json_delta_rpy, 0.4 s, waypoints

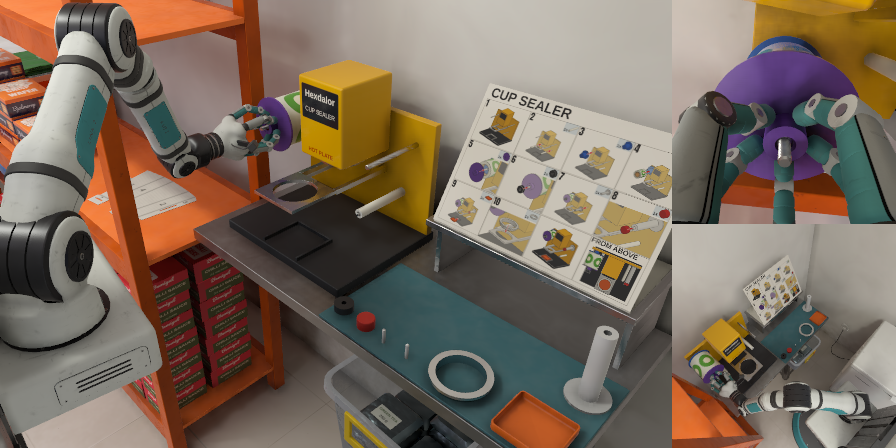R 664 441 1050, 99 14 0, -10 69 -72, 36, tips 0 -26 146, 25 -8 146, 16 22 146, -15 21 146, -24 -8 146. Base. Camera 6 -747 1619, 50 69 -53, 81 -59 0

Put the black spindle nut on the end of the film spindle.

{"arm": {"position": {"x": -0.2, "y": 0.0, "z": 0.0}, "grip": 0.32, "thumb": {"thumb_x": 0.0, "thumb_y": -6.9, "thumb_z": 0.4}, "index": {"index_x": 7.4, "index_y": -2.2, "index_z": -0.6}, "middle": {"middle_x": 4.1, "middle_y": 5.4, "middle_z": 0.3}, "ring": {"ring_x": -4.9, "ring_y": 5.9, "ring_z": -0.1}, "little": {"little_x": -7.3, "little_y": -2.7, "little_z": -0.1}}}
